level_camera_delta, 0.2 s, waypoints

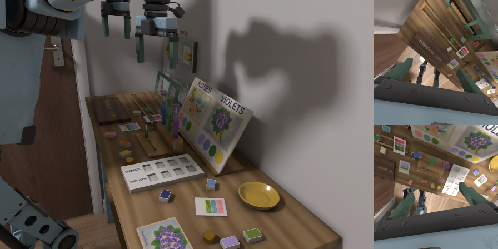R -83 154 787, 0 100 0, 82 0 -57, 110. L -278 121 1137, 0 100 0, 82 0 -57, 110. Base. Camera 443, 2 41 91, 100 -4 0

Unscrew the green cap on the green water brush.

R500500500 L500500500 B500500500
